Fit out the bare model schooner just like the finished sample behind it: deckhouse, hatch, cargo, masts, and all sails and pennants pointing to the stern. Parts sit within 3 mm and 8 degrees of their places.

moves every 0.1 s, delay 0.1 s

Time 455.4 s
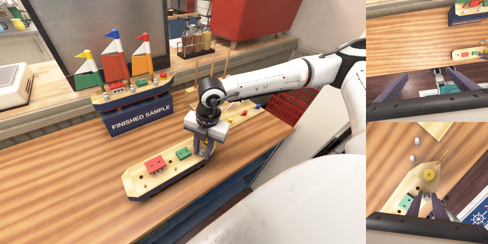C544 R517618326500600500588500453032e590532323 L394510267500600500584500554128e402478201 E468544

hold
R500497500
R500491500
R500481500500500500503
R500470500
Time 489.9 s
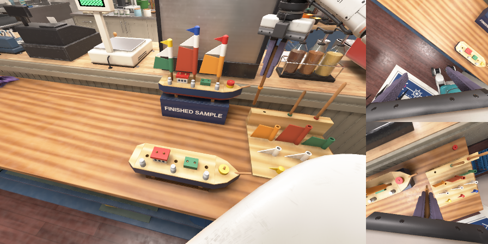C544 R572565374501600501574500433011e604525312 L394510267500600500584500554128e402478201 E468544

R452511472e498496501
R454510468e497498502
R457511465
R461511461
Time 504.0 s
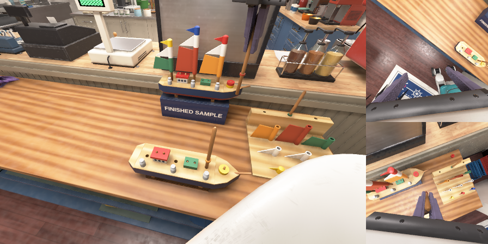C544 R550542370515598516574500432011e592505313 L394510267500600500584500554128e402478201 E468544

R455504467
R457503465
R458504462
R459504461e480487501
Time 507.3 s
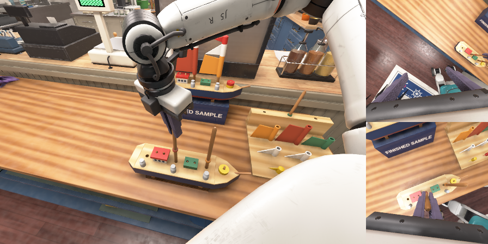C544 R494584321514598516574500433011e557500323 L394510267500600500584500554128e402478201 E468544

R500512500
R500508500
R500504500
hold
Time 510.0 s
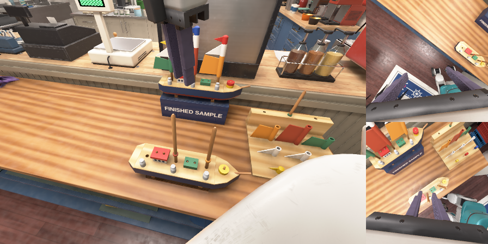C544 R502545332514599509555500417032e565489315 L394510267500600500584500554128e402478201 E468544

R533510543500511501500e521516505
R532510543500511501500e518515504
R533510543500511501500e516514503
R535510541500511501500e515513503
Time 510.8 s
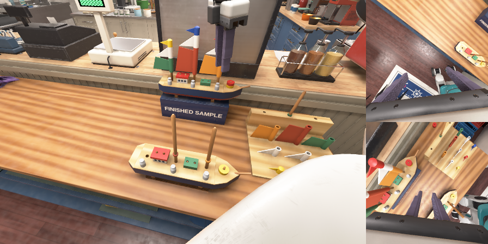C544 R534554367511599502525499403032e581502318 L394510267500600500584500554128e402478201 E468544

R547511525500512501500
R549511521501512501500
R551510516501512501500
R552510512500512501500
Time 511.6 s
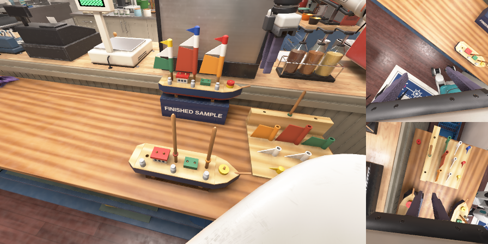C544 R578563381505600499489500401032e598514313 L394510267500600500584500554128e402478201 E468544

R554510497500510501500
R554509497501510501500
R553510497501511501500
R553511497501512501500
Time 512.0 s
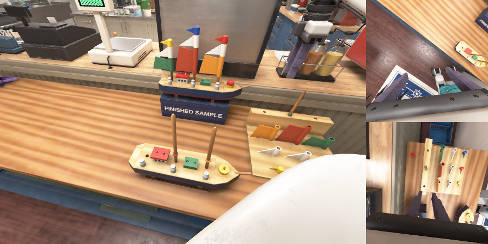C544 R605567379502600499471500404032e607522308 L394510267500600500584500554128e402478201 E468544

R549515498501511501500
R541521499500510500500
R528522499500509500500
R514518500501506500500
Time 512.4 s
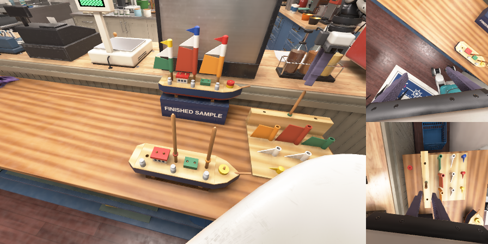C544 R623576378500600499456499410032e609525307 L394510267500600500584500554128e402478201 E468544

R504512500
hold
R500500501
hold
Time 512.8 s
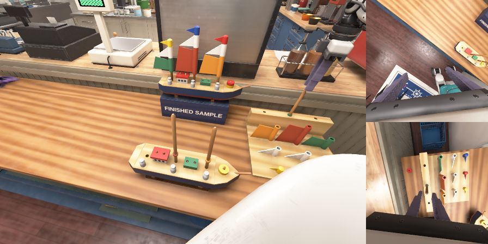C544 R624579378500600500455500411032e611527306 L394510267500600500584500554128e402478201 E468544

R500500500
R500503500
R500509500500501500500
R500516500
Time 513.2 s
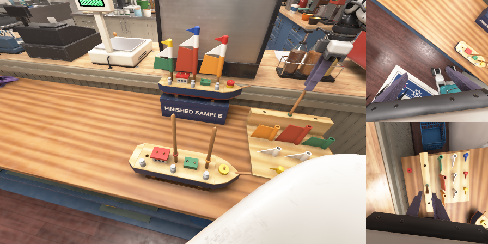C544 R624580378500600500454500411032e611527306 L394510267500600500584500554128e402478201 E468544

R500522500
R500526500
R500527500
R500526500
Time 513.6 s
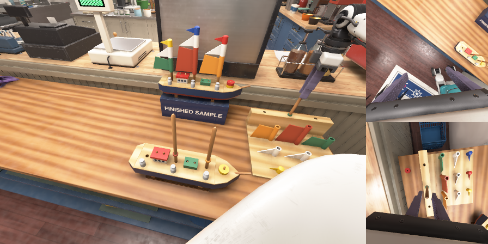C544 R624590378500600500454500411032e612530305 L394510267500600500584500554128e402478201 E468544

R500526500500500500500
R500527500
R500527500
R500524501
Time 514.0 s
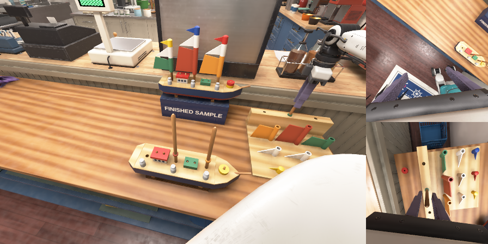C544 R624603378500600499454500411032e613533304 L394510267500600500584500554128e402478201 E468544

R500518501
R500511500
R500505500
hold
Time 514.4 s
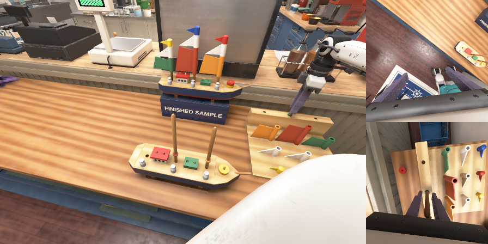C544 R624609378500600500454500411032e613534304 L394510267500600500584500554128e402478201 E468544

hold
R500499500500500500468
hold
R500500500
hold
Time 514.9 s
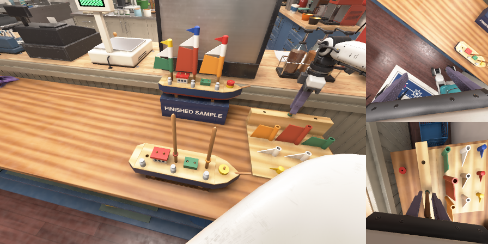C544 R624608378500600500454500411032e613534304 L394510267500600500584500554128e402478201 E468544

hold
hold
hold
hold
R500496500
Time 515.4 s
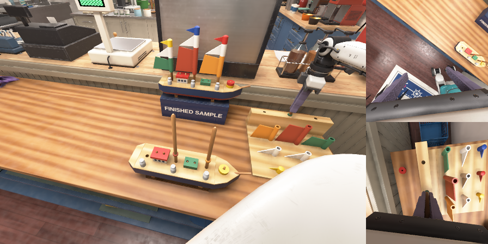C544 R624608378500600500454500411011e613534304 L394510267500600500584500554128e402478201 E468544

R500491500
R500480500
R500468500
R500458500
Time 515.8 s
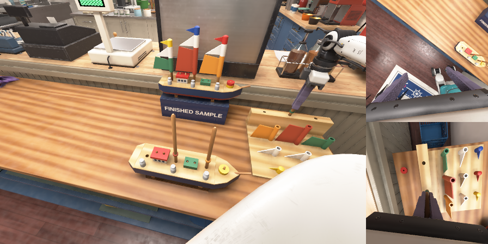C544 R624602378500600500454500411011e613534304 L394510267500600500584500554128e402478201 E468544

R499453500
R496450500500504500500
R492448499499509500500
R481454498499513499500
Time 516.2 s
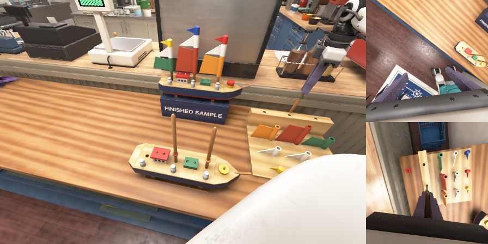C544 R622578378499600500448500414011e611528306 L394510267500600500584500554128e402478201 E468544

R465464497499515499500
R453477496499515500500
R447490496500514501500
R445498495500513501500
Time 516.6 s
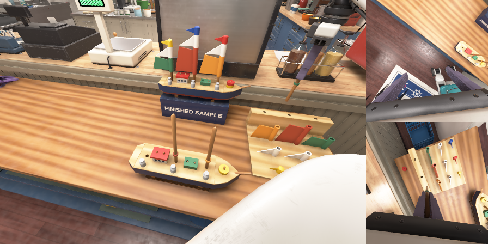C544 R607567377501600500432500426011e610526307 L394510267500600500584500554128e402478201 E468544

R444501494499512501500
R444501494499511501500
R443501495500511501500
R443501494500512501500
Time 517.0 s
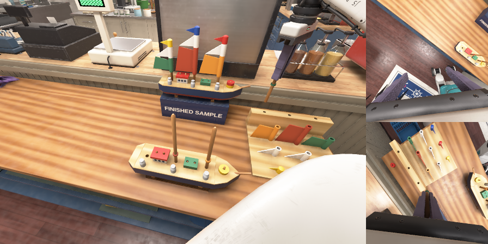C544 R580567374501600500419501441011e607524309 L394510267500600500584500554128e402478201 E468544

R444501492500512502500
R444501491500512502500
R445501489499512501500
R445501487499512501500
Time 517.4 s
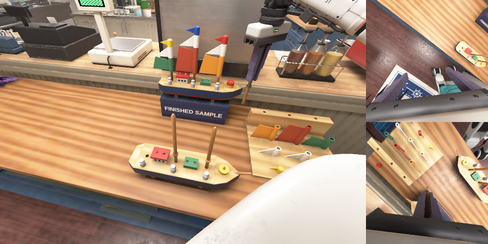C544 R556567370501600500409500457011e600521314 L394510267500600500584500554128e402478201 E468544

R446500485500512501500e481487510
R447500483500512501500
R447500481500512501500
R448501479500513501500
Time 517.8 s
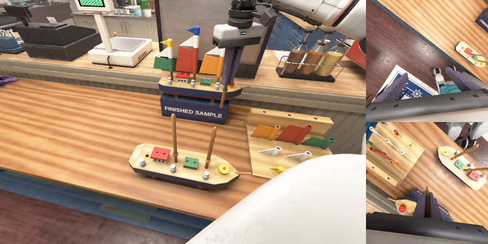C544 R535567364500600500404500472011e593517318 L394510267500600500584500554128e402478201 E468544

R449500478500513501500
R450500476500512501500e473487508
R451500474499512500500e470486507
R452500473499512500500e469487506
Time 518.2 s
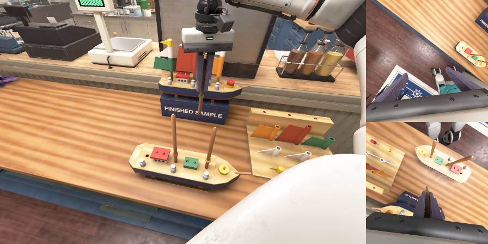C544 R513567354500600500400500491011e582512322 L394510267500600500584500554128e402478201 E468544

R452500472500512501500
R453500471500512501500
R453500470500512501500
R453501471500512501500
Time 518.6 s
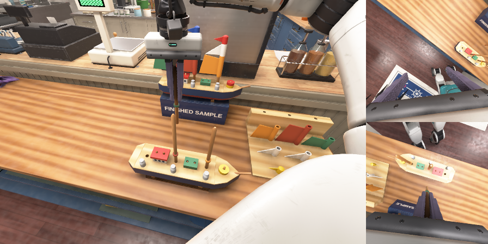C544 R492567342500600500400500509011e567506324 L394510267500600500584500554128e402478201 E468544

R453503471500512501500
R457512473500513500500e461493497
R462525477500515500500
R473536483500515501500
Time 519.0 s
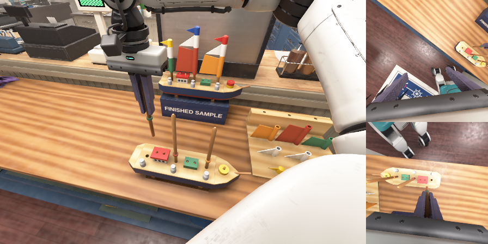C544 R470573328501600500405500532011e545503324 L394510267500600500584500554128e402478201 E468544

R485541491500513501500
R495536497500509501500
R499525500500505501500
R500513500500503501500
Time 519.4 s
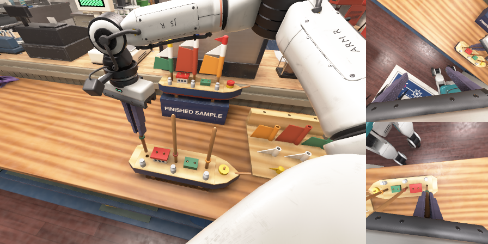C544 R466587325500600500410500544011e541507325 L394510267500600500584500554128e402478201 E468544

hold
hold
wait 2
R500503500
R500507500499500500500
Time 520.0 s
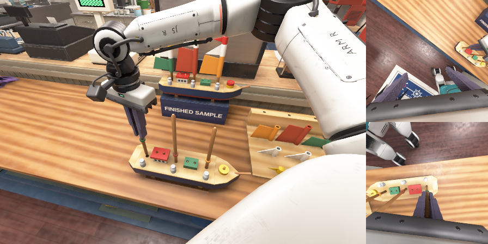C544 R466589326499600500411499546011e541509326 L394510267500600500584500554128e402478201 E468544

R501509500
R501510500
R500511500
R500513500
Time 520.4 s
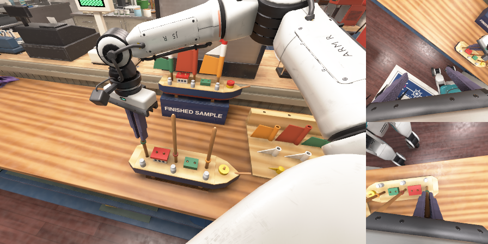C544 R467593325499600499411500546011e541511326 L394510267500600500584500554128e402478201 E468544

R499515500
R500516500
R500512500
R500508500
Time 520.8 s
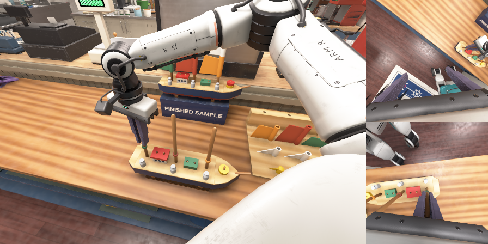C544 R467599325499600500411500546011e540513327 L394510267500600500584500554128e402478201 E468544

R500504500
hold
hold
R500501500500500500521
hold
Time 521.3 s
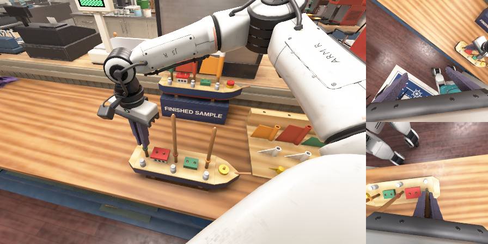C544 R466601325499600500411500546011e539514327 L394510267500600500584500554128e402478201 E468544

hold
hold
hold
hold
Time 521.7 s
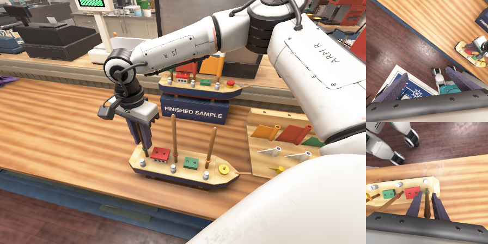C544 R467602325499600500411500546032e539514327 L394510267500600500584500554128e402478201 E468544

R500496500
R500490500
R500480500
R500468500
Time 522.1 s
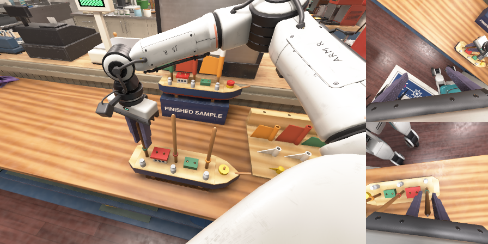C544 R467597325499600500411500546032e540513327 L394510267500600500584500554128e402478201 E468544

R500458501
R500453500e503478491
R501453500500497499517
R502453501500494499500
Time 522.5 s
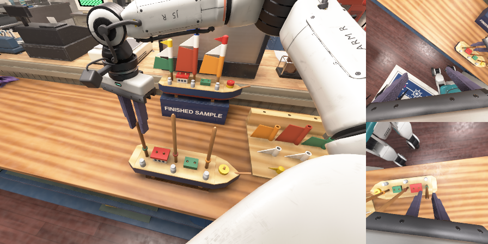C544 R467580326499600500411499546032e542506325 L394510267500600500584500554128e402478201 E468544

R508460503500490500500
R516470506500485500500
R525482509500482500500
R531491511500482500500
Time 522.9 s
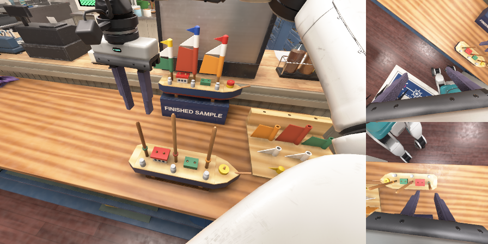C544 R473563328499600500403499525049e549500323 L394510267500600500584500554128e402478201 E468544

R536499514500482499500
R542504516500482499500
R545507517500482499500
R546508518500481500500e541512499
